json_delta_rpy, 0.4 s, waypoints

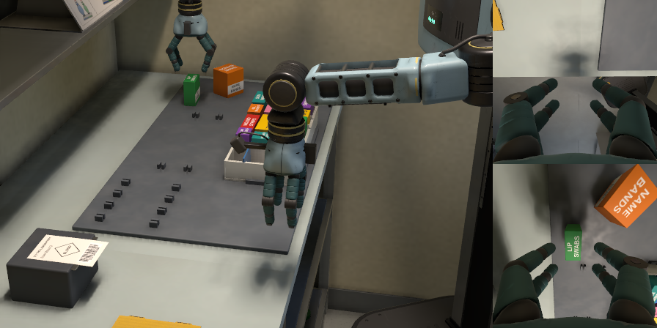R 510 -545 115, 0 1 -100, -91 42 1, 54, tips 19 -35 131, 19 35 131, -19 35 131, -19 -35 131. L 560 258 135, 0 0 -100, -51 -86 0, 49, tips 19 33 131, 19 -32 131, -19 -32 131, -19 32 131. Base. Camera 992 1365 810, -28 -85 -45, -95 31 0

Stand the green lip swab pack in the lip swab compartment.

{"right": {"position": {"x": 2.0, "y": -5.5, "z": -0.1}, "rotation": {"roll": -0.6, "pitch": -0.3, "yaw": -1.5}, "thumb": {"thumb_x": 0.0, "thumb_y": 0.0, "thumb_z": 0.1}, "index": {"index_x": 0.0, "index_y": 0.0, "index_z": 0.1}, "middle": {"middle_x": 0.0, "middle_y": 0.0, "middle_z": 0.1}, "ring": {"ring_x": 0.0, "ring_y": 0.0, "ring_z": 0.1}}, "left": {"position": {"x": -0.4, "y": 0.3, "z": 0.1}, "grip": 0.43, "thumb": {"thumb_x": 0.0, "thumb_y": -0.2, "thumb_z": 0.0}, "index": {"index_x": 0.0, "index_y": -0.3, "index_z": 0.0}, "middle": {"middle_x": 0.0, "middle_y": -0.1, "middle_z": 0.0}, "ring": {"ring_x": 0.0, "ring_y": 0.1, "ring_z": 0.1}}, "base": {"forward": 0.1, "left": 0.1, "turn_left": 0.0}}
